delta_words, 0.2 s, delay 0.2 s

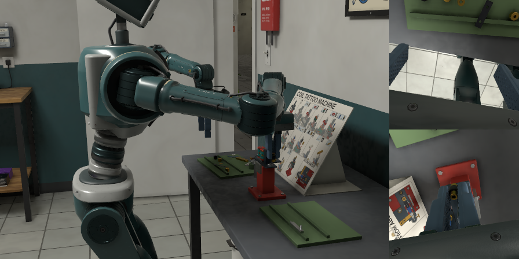R 219 386 1375, 1 100 -1, -98 1 -20, 11. L 26 389 1727, -1 100 0, 17 0 -99, 110. Base. Camera 1379, -1 22 98, 100 3 0

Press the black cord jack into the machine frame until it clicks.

R left 5 down 3 away 2 tipaway 0 close 11 L right 0
